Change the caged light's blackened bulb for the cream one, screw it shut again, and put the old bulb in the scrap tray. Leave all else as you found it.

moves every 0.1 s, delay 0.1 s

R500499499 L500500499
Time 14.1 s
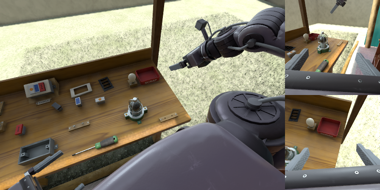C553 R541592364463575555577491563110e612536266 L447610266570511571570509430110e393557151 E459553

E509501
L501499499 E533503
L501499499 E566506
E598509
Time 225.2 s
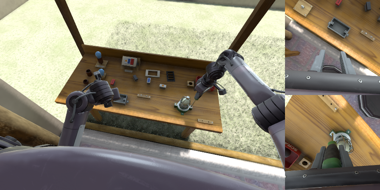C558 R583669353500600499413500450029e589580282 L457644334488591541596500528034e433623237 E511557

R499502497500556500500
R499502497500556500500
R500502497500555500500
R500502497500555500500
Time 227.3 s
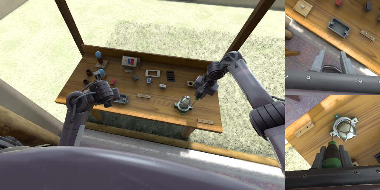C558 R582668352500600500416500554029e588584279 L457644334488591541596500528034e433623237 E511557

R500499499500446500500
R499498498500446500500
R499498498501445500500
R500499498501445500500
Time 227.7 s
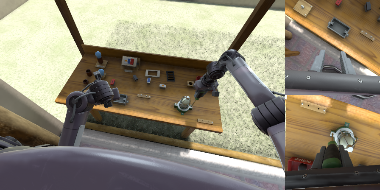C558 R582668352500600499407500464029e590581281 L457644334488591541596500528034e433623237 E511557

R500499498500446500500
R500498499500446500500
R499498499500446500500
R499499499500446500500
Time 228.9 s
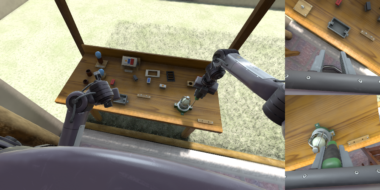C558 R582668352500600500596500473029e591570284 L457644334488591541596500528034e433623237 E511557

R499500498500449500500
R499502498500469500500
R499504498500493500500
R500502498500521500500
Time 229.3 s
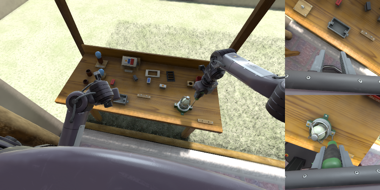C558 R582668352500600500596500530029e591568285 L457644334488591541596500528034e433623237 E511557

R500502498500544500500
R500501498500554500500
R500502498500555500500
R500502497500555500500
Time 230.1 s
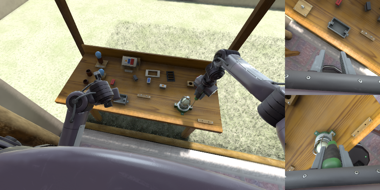C558 R583669353500600499549499413029e590575284 L457644334488591541596500528034e433623237 E511557

R500502497500555500500
R500502497500556500500
R500502497500555500500
R500502497500555500500
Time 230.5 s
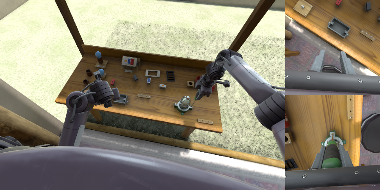C558 R583669353500600500468500405029e589578283 L457644334488591541596500528034e433623237 E511557

R499502497500555500500
R499502497500555500500
R499502497500555500500
R500502497500555500500
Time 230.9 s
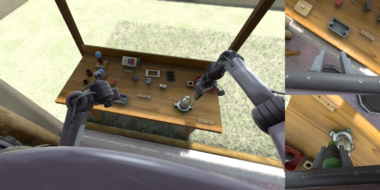C558 R582669352500600500405500469029e589582281 L457644334488591541596500528034e433623237 E511557

R500502497500556500500
R500502497500555500500
R499502497500555500500
R499502498500555500500
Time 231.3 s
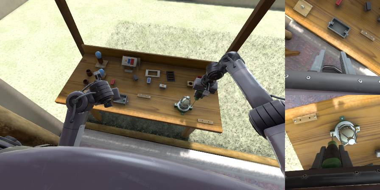C558 R582669352500600500413500550029e587585280 L458644334488591541596500528034e433623237 E511557

R500502498500555500500
R500502497500555500500
R499502497500552500500
R500502497500532500500
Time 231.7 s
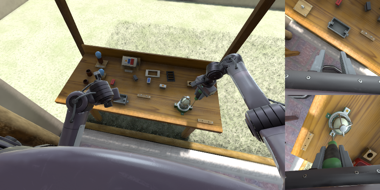C558 R582669353500600499468501595029e586587279 L458644334488591541596500528034e433623237 E511557

R500502497500511501500
hold
R499502497500501500500
hold
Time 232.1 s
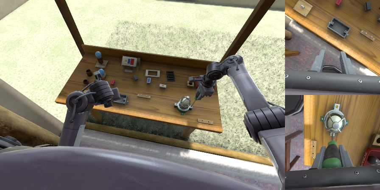C558 R582669353500600500496500600029e586589278 L457644334488591541596500528034e433623238 E511557

hold
R500498498
R500496498500496501500
R500495498500477501500
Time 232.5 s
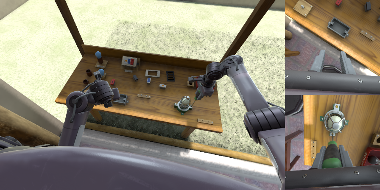C558 R582669352500600500497500600029e586589278 L457644334488591541596500528034e433623237 E511557

R499496498500456500500
R499497498500447500500
R499499498500446500500
R500499498500446500500
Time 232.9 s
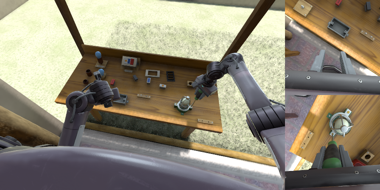C558 R582668352500600500444500583029e587587279 L457644334488591541596500528034e433623237 E511557

R500499498500446500500
R500498498500446500500
R500498498500446500500e502488505
R500498498500446500500
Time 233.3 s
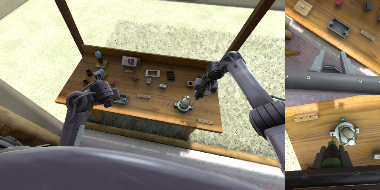C558 R582668352500600499401500515029e588584280 L457644334488591541596500528034e433623237 E511557

R500498499500446500500
R500499499500446500500
R500499499500446500500
R500498499501445500500
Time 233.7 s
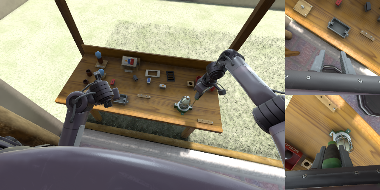C558 R583668352500600499429500429029e589579282 L457644334488591541596500528034e433623237 E511557

R499498498501446501500
R499499498500446500500
R499498499500445500500
R499499499500446500500
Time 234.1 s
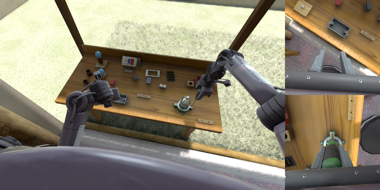C558 R582668352500600500494500400029e590577282 L457644334488591541596500528034e433623237 E511557

R499499499500446500500
R499498498500446500500
R499498498500446500500
R500499498500446501500
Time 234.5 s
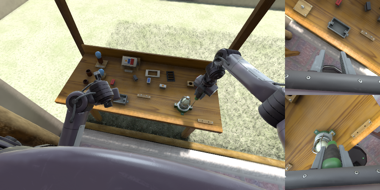C558 R582668352500600499570499428029e591574283 L457644334488591541596500528034e433623237 E511557

R499499499501446501500
R499499499501445500500
R499500498500449500500
R499501498500469500500
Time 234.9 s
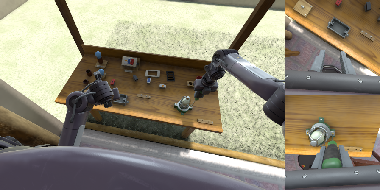C558 R582668352500600500599500513029e591570285 L457644334488591541596500528034e433623237 E511557

R500503498500493500500
R500503498500522500500
R499502498500544500500
R500501498500553500500
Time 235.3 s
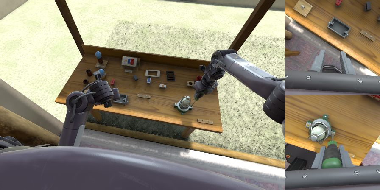C558 R582669353500600500600500507029e590572285 L457644334488591541596500528034e433623237 E511557

R500501498500555500500
R500501498500556500500
R500501497500556500500
R500501497500555500500
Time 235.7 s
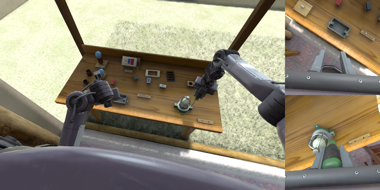C558 R582669353500600499580500440029e590574284 L457644334488591541596500528034e433623237 E511557

R500501497500555500500
R500501497500555500500
R500501497500556500500
R500501497500556500500
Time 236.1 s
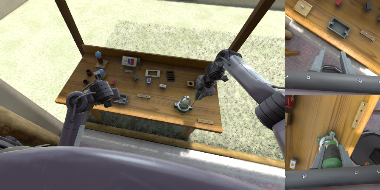C558 R582669352500600500510500400029e590578283 L457644334488591541596500528034e433623237 E511557

R499501497500555500500
R500501497500555500500
R500502497500556500500
R500502497500555500500
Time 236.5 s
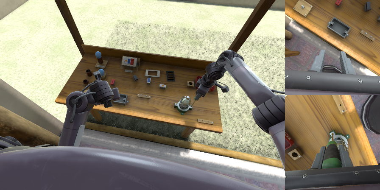C558 R582669352500600500433500426029e589581281 L457644334488591541596500528034e433623237 E511557

R499501497500555500500
R499502497500556500500
R499502497500556500500
R500502497500555501500
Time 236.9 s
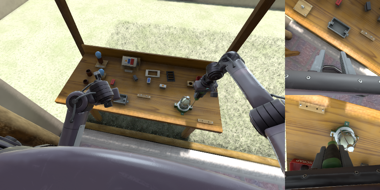C558 R582669352500600500401501510029e588585280 L457644334488591541596500528034e433623237 E511557

R500502497500555501500
R499502498500556500500
R499502498500555500500
R499502497500555500500e497503500
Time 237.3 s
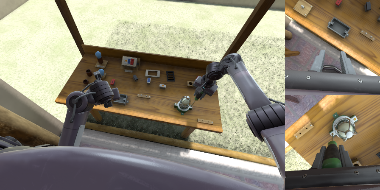C558 R582669353500600500433500574029e586587279 L457644334488591541596500528034e433623238 E511557

R499502497500552500500
R500502497500532501500
R500502497500511501500
hold
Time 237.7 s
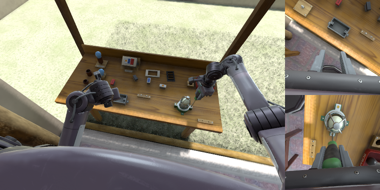C558 R582669353500600500495500600029e586588278 L457644334488591541596500528034e433623237 E511557

R499501497500501500500
hold
hold
R500498498e496502500
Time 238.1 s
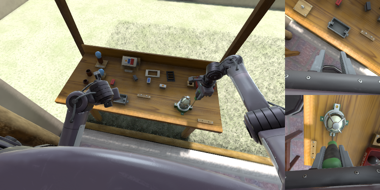C558 R582669352500600500496500600029e586589278 L457644334488591541596500528034e433623237 E511557

R500496498500497501500e496503500
R499496497500477500500e498499502
R499497497500456500500e500495504
R500497498500448500500
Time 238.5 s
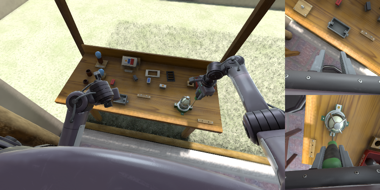C558 R582668352500600500481500598029e585590277 L457644334488591541596500528034e433623237 E511557

R500498498500447500500
R500499499500446500500
R500499499500446500500
R500498498500446500500
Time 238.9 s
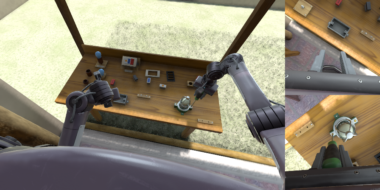C558 R582668352500600500416500554029e587587279 L457644334488591541596500528034e433623237 E511557

R500498498500445500500
R500499498500445500500
R500498499500446501500
R499498499500446501500
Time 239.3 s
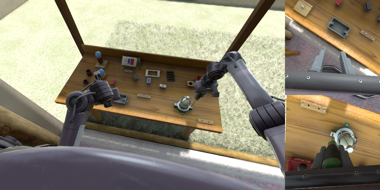C558 R583668352500600499404500473029e588584280 L457644334488591541596500528034e433623237 E511557

R499499499500446500500e500489505
R499499498501446500500
R500498499501446500500
R500499498500446500500
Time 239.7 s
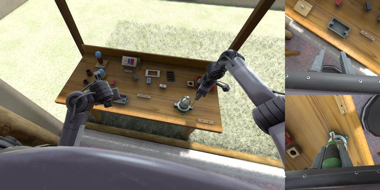C558 R582668352500600500454500411029e590581281 L457644334488591541596500528034e433623237 E511557

R500498499500446500500
R499498499500446500500
R499498499500445500500
R499499498500446500500
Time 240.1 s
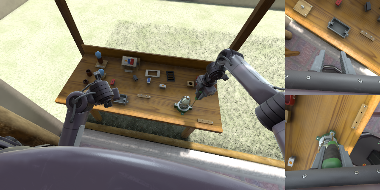C558 R583668352500600499535499406029e590578282 L457644334488591541596500528034e433623237 E511557

R499499498501446500500
R499498498501446500500
R499498498500445500500
R500499499500445500500
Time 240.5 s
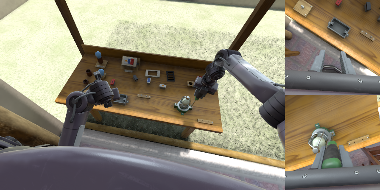C558 R582668352500600500596500473029e591574283 L457644334488591541596500528034e433623237 E511557

R499500499500450500500
R499502499500469500500
R499504498
hold
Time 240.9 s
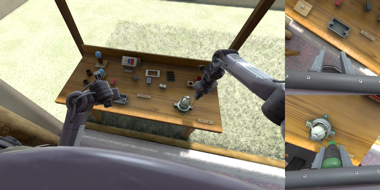C558 R582669352500600500595500530029e591572284 L457644334488591541596500528034e433623237 E511557

R500502498500500500500
R500502498
hold
R500502498500504500500
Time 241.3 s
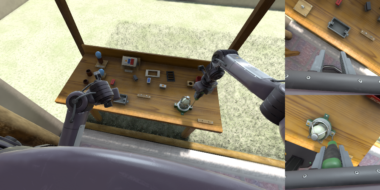C558 R582669353500600500595500532029e590572285 L458644334488591541596500528034e433623238 E511557

R500502498500523500500
R500502497500543500500
R500501497500551500500
R500501497500552500500
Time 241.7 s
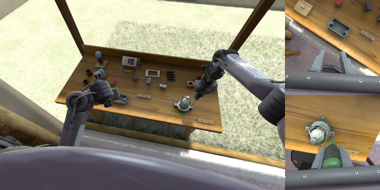C558 R582669353500600499600500499029e590574284 L458644334488591541596500528034e433623237 E511557

R500501497500553500500
R500501497500554500500
R500501497500554500500
R500501497500551500500
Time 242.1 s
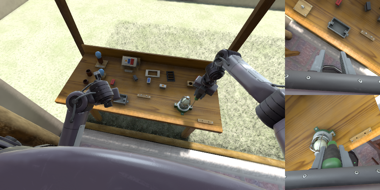C558 R583669353500600500563500422029e589577283 L457644334488591541596500528034e433623237 E511557

R500501497500540500500
R500501497500527500500
R500499498500492500500
hold
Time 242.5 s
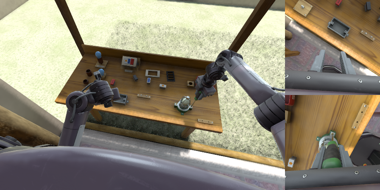C558 R583669352500600500521500402029e589579282 L457644334488591541596500528034e433623237 E511557

hold
hold
hold
R500492498
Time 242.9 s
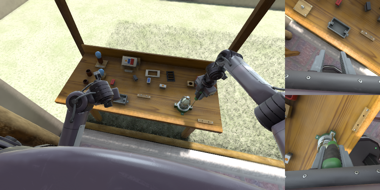C558 R583669352500600500535500406029e590578282 L457644334488591541596500528034e433623237 E511557

R500485496
R498485488
R496489479501499500500
R491492471501498500500e524501481
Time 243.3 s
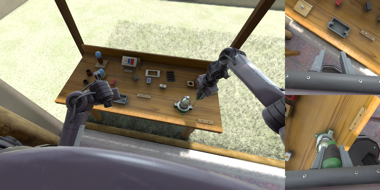C558 R582664349500600500535500406029e594578280 L457644333488591541596500528034e433623237 E511557

R484493466500498500500e522495484
R473494473499498500500e511492494
R463494485499498500500e498491507
R458494499499497500500e486489518
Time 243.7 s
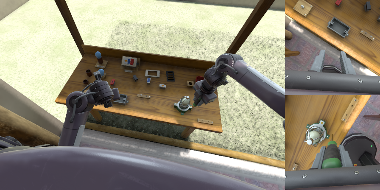C558 R573662338501600501538500407029e603577273 L457644334488591541596500528034e432623238 E511557

R459494509500497500500e479486524
R465494518500498500500e473483527
R474494524500498500500e469483527
R486495527500498500500e469490521
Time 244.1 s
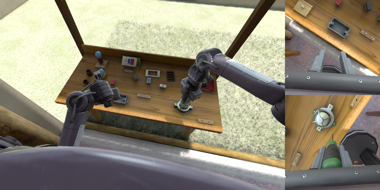C558 R556659345501600500542499409029e592569284 L458644334488591541596500528034e433623237 E511557

R496497528501498500500e470494517
R502498525
R503498521500499500500
R502499511
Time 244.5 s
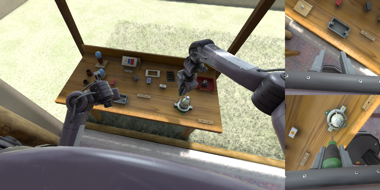C558 R556659356500600499544499410029e580567291 L457644334488591541596500528034e433623237 E511557

hold
R501499498501500500500
hold
hold
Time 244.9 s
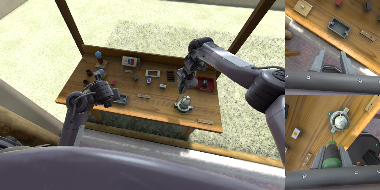C558 R556659357500600500544500410029e579567291 L457644333488591541596500528034e433623237 E511557

hold
R499499498
R500502498
R502507498
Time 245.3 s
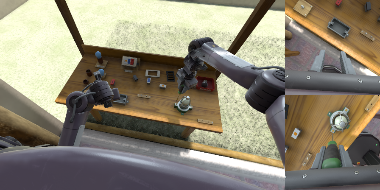C558 R556660357500600500544500410029e579567291 L458644334488591541596500528034e433623237 E511557

R504511498
R504512498
R503508498500511501500
R501503498500533500500
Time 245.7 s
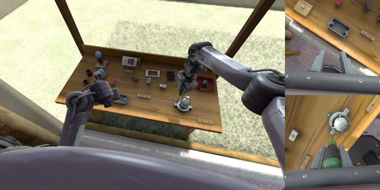C558 R557664357500600500542500409029e578569291 L457644334488591541596500528034e433623237 E511557

R501502497500536500500
R500506498500518500500
R500508498
R499508498
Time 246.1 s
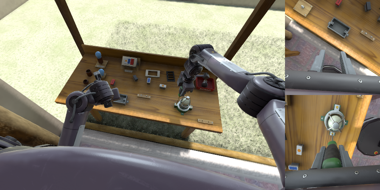C558 R558667357500600499506499400029e576572291 L457644334488591541596500528034e433623237 E511557

R500505498501511500500
R500502497501530500500
R500502498500543500500
R501502498500548501500
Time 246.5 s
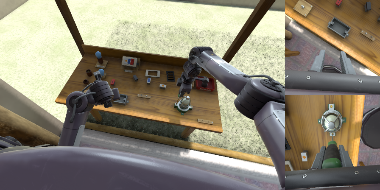C558 R558668358500600500476500403029e576574291 L458644334488591541596500528034e433623238 E511557

R500502498500549501500
R500502497500548501500
R500502497500548500500
R500502497500549500500
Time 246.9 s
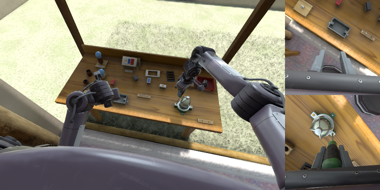C558 R558668358500600500417500444029e575577290 L458644334488591541596500528034e433623238 E511557

R500502497500549500500
R500502497501548501500
R500502497501548501500
R500502498500549501500
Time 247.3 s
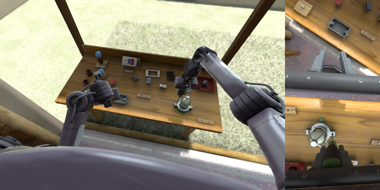C558 R558668357501600500403500524029e575581288 L458644334488591541596500528034e433623238 E511557

R500502498500549501500
R500502498500549500500
R500502498500549501500e498503499
R500502498501548501500
